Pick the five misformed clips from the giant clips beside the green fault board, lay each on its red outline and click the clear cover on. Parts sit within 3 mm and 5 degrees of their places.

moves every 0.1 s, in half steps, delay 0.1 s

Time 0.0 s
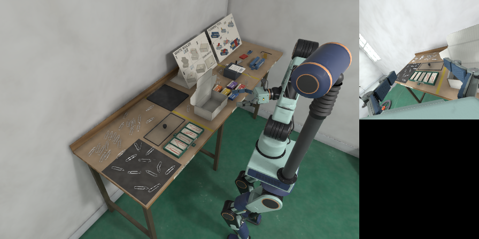C544 R572731530401512499502519598138e631641499

hold
B500501500
B501503500
B502507500
B503511500
B504514500
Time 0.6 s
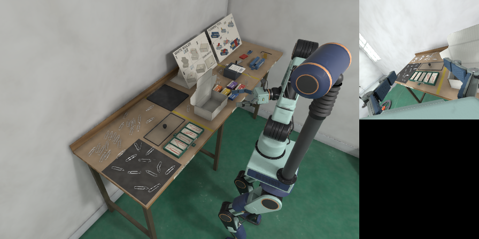C544 R571731529401512499502519598138e629641497

B505516500
B506519500
B507523500
B507526499
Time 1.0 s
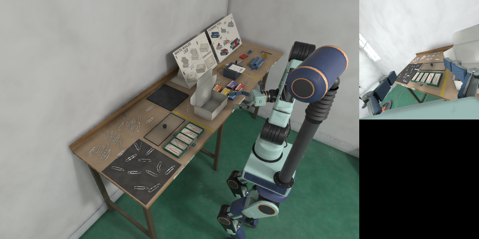C544 R565731523401512499502519598138e623641491

B508528499
B509530500
B510532500
B510534500
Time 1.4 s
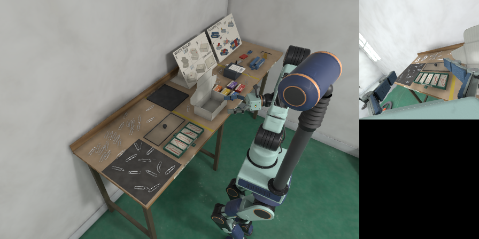C544 R555731514401512500502519598138e613641481

B510535500
B511536500
B511537499
B511538499
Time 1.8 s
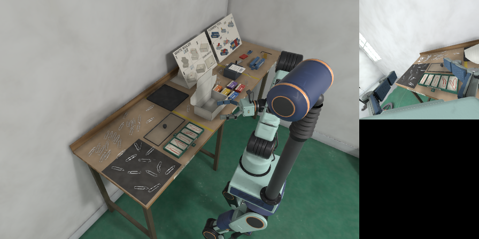C544 R544731502401512500502519598138e602641470

B511538500
B512539500
B511538500
B511537499
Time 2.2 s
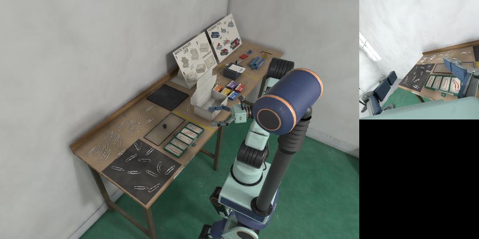C544 R531731490401512500502519598138e589641457

B511537499
B511536500
B510535500
B509532500
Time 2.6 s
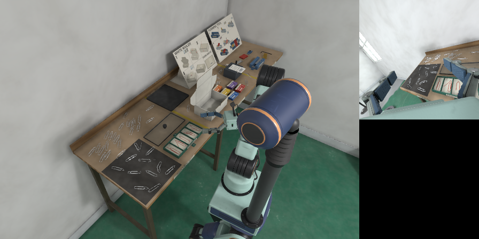C544 R519731478401512500502519598138e577641446

B508529500
B508528500
B508526499
B507523499
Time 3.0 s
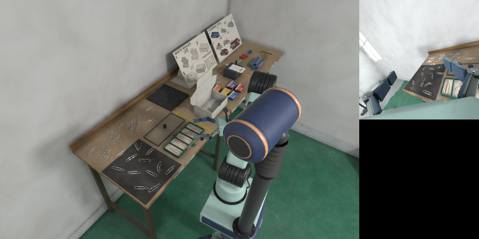C544 R510731468401512500502519598138e568641437

B506520500
B505517500
B504513500
B503510500
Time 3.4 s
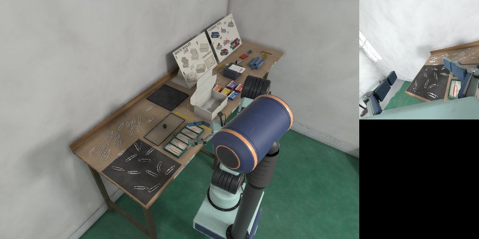C544 R503731462401512500502519598138e562641431

B502507500
B501504500
hold
hold
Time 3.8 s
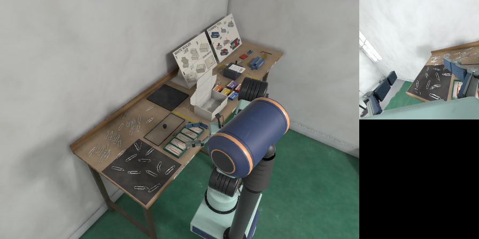C544 R502731460401512500502519598138e561641429

hold
hold
R482510499500496496460
R462522498503490492460
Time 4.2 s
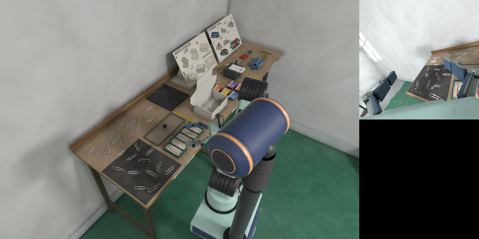C544 R501731461401513500502519598138e560641430

R440534494505484487460
R430546490507482481460
R426552483508478479460
R428556476509476476460
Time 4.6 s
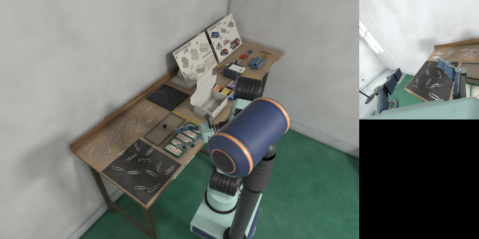C544 R488740459404524488491515598099e553642435

R436556470511476475460
R446558463512476477460
R458560455512478479460
R465560448514478478464
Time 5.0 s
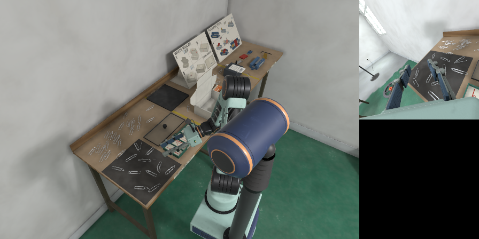C544 R474753452413541472474511596041e544644439

R475562441515476480500
R485564437515476480500
R493566431516476482500
R500566423518476481500e475506507
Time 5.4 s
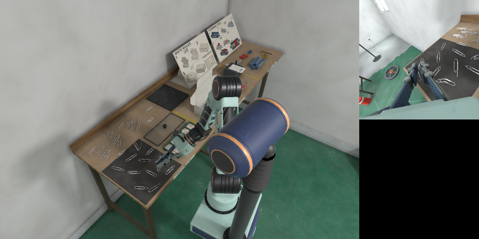C544 R469767438426557463458505591012e536645441

R510558425517478484500
R515550432514480487500
R513538446510486489500
R509524465506490493500
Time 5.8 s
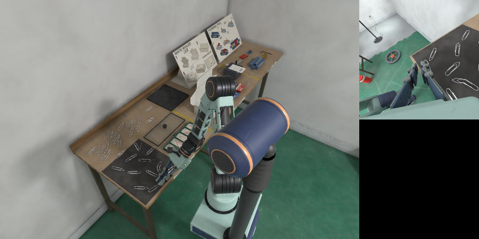C544 R471779422440568459444501583012e532647443

R506512484503494497500
hold
hold
hold
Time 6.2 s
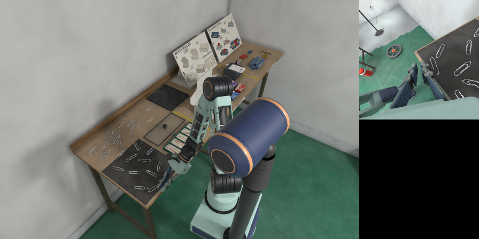C544 R472782419443571458442500581012e532647443

hold
R487508515
R476520530
R472532539500502500500
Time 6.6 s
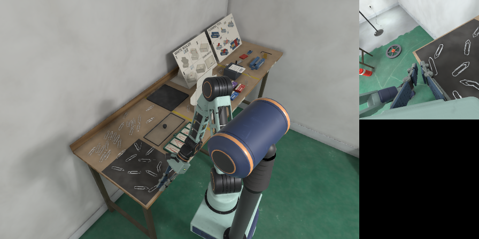C544 R469784423443571458441500581012e530649446

R473538538
R482534523
R493526510
R501512502
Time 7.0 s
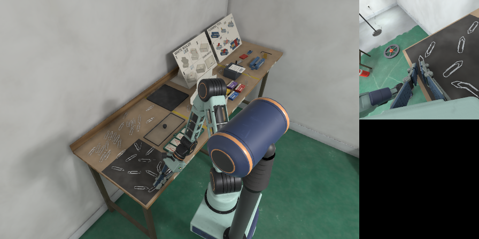C544 R465791428442570458442501581012e528657454

hold
hold
hold
R500500500500500500488
hold
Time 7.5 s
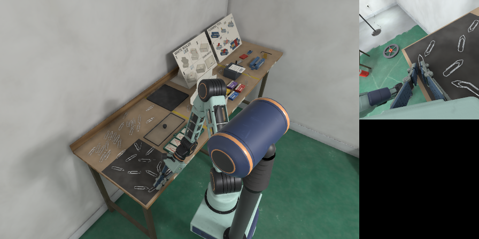C544 R465791428442571459442500582012e528657454

hold
hold
hold
hold
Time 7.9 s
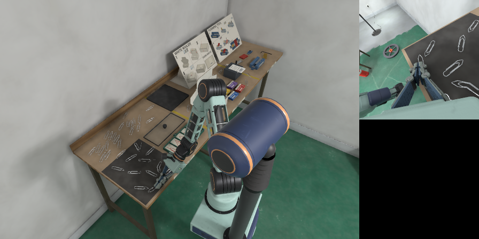C544 R465792428442571459442500582000e528657454

hold
hold
R500480500
R502460505500502500500
R513450525502512499500
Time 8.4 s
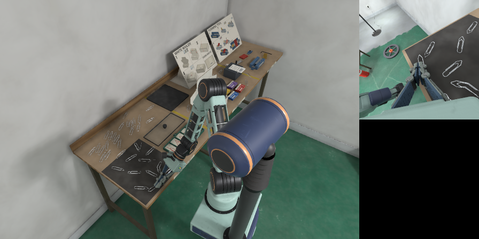C544 R466787429442571460443500582000e528653450

R524452548500522500500
R531468565498530501500
R533486573498534501500
R535494578500536500500
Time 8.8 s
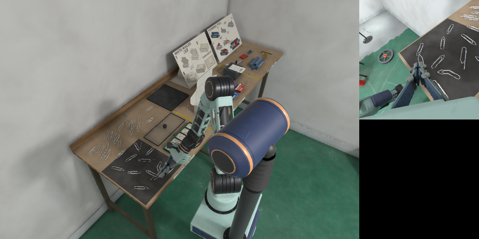C544 R472780442435571473462500592000e535646442

R538494579500536500500
R536494576500536500500
R537494578500536500500
R537496578502536499500
